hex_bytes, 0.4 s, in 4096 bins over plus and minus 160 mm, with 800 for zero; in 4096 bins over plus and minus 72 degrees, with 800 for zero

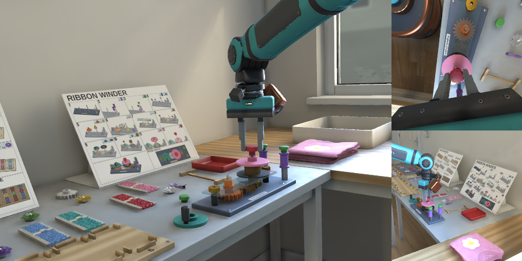R 128 192 988, 0 100 0, -96 0 27, 30. Camera 311, -1 15 99, 100 6 0

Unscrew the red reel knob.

7FE7FE7FC8028042D0FFD
